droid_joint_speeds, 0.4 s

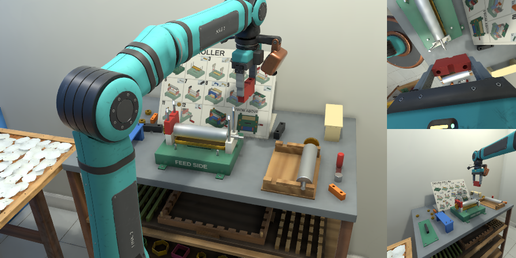R joints 36 -2 93 0 89 85, 527 -334 247, 0 0 -100, 86 -51 0, 79. Base. Camera -545 -185 737, 86 1 -50, -2 -100 -5

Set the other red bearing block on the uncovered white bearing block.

[-0.11, -0.12, 0.23, -0.02, -0.12, -0.22, 0.38, 0.000, 0.000, 0.000]
